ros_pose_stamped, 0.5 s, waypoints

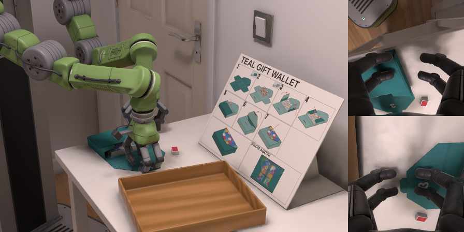R 598 -73 14, -6 2 -100, -94 33 6, 29, tips 18 -23 131, 18 23 131, -18 22 131, -18 -22 131. L 446 116 28, 0 -2 -100, 63 78 -1, 44, tips 18 30 131, 18 -30 131, -18 -29 130, -18 30 131. Base. Camera 1469 -1051 747, -56 72 -41, 79 61 -1
right_pose: {position: {x: 0.5982, y: -0.0731, z: 0.0144}, orientation: {x: 0.580, y: -0.814, z: -0.025, w: 0.018}}
right_gripper: {position: 0.0294}
right_thumb: {thumb_x: 0.0184, thumb_y: -0.0229, thumb_z: 0.1308}
right_index: {index_x: 0.0184, index_y: 0.0225, index_z: 0.1305}
right_middle: {middle_x: -0.0184, middle_y: 0.0225, middle_z: 0.1308}
right_ring: {ring_x: -0.0184, ring_y: -0.0225, ring_z: 0.1306}
left_pose: {position: {x: 0.4456, y: 0.1158, z: 0.0278}, orientation: {x: 0.332, y: 0.943, z: -0.007, w: 0.003}}
left_gripper: {position: 0.0438}
left_thumb: {thumb_x: 0.0184, thumb_y: 0.0298, thumb_z: 0.1309}
left_index: {index_x: 0.0184, index_y: -0.0300, index_z: 0.1308}
left_middle: {middle_x: -0.0184, middle_y: -0.0290, middle_z: 0.1304}
left_ring: {ring_x: -0.0184, ring_y: 0.0299, ring_z: 0.1309}
base: {forward: 0.0000, left: 0.0000, turn_left: 0.000}

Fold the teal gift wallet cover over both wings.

right_pose: {position: {x: 0.5962, y: -0.0726, z: -0.0029}, orientation: {x: 0.576, y: -0.817, z: -0.025, w: 0.018}}
right_gripper: {position: 0.0289}
right_thumb: {thumb_x: 0.0184, thumb_y: -0.0227, thumb_z: 0.1299}
right_index: {index_x: 0.0184, index_y: 0.0221, index_z: 0.1306}
right_middle: {middle_x: -0.0184, middle_y: 0.0230, middle_z: 0.1305}
right_ring: {ring_x: -0.0184, ring_y: -0.0227, ring_z: 0.1307}
left_pose: {position: {x: 0.4443, y: 0.1161, z: 0.0195}, orientation: {x: 0.333, y: 0.943, z: 0.000, w: 0.001}}
left_gripper: {position: 0.0460}
left_thumb: {thumb_x: 0.0184, thumb_y: 0.0292, thumb_z: 0.1302}
left_index: {index_x: 0.0184, index_y: -0.0318, index_z: 0.1342}
left_middle: {middle_x: -0.0184, middle_y: -0.0390, middle_z: 0.1354}
left_ring: {ring_x: -0.0184, ring_y: 0.0299, ring_z: 0.1310}
base: {forward: 0.0000, left: 0.0001, turn_left: 0.000}
